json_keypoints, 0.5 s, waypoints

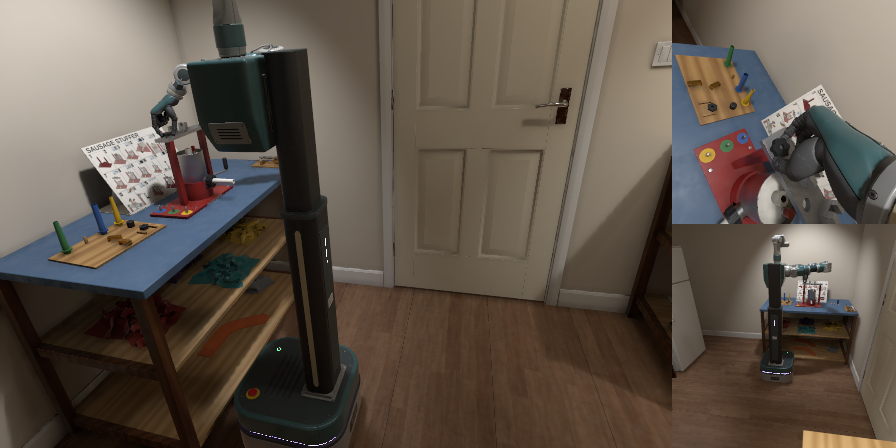R 534 -270 1058, -1 0 -100, 84 54 -1, 12, tips 14 28 124, 16 67 125, 7 45 63, -10 42 56, -22 41 51. Base. Camera -515 966 1349, 29 -86 -43, -95 -29 -7
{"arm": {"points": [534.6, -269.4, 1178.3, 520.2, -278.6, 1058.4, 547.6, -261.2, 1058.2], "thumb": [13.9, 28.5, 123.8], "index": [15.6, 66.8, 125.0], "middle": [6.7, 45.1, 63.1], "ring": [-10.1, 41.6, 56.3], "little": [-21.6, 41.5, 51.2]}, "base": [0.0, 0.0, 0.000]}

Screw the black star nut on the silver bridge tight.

{"arm": {"points": [534.3, -268.2, 1178.7, 523.7, -265.4, 1058.8, 542.9, -271.4, 1058.7], "thumb": [17.8, 48.0, 117.9], "index": [18.5, 46.3, 118.2], "middle": [6.7, 45.4, 62.6], "ring": [-10.7, 42.1, 55.9], "little": [-21.3, 41.5, 51.0]}, "base": [0.0, -0.1, 0.000]}
